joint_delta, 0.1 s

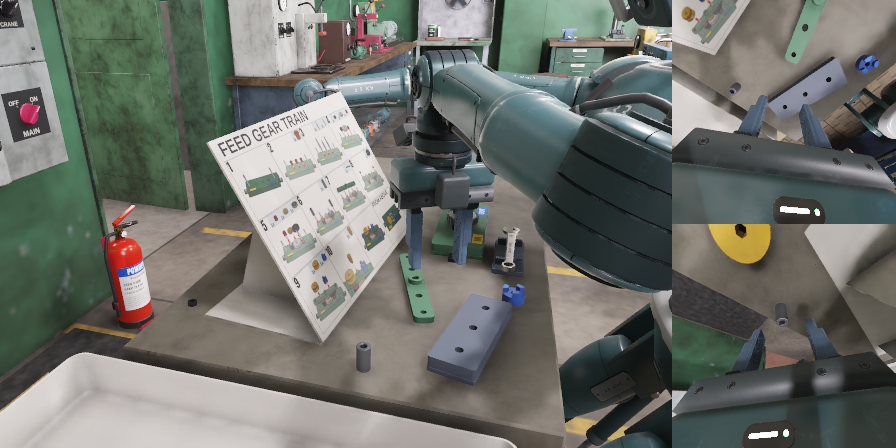R joints 97 14 -105 40 -65 67 -30, 681 -116 915, 23 29 -93, -79 61 0, 57. L joints 120 63 -100 131 -69 94 4, 320 230 987, 0 0 -100, -89 -46 0, 46. Torso joints 317. Base. Camera 260 812 1274, 29 -88 -39, -95 -30 -2

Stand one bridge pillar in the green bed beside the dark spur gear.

R483499498497496484495472 B500500500
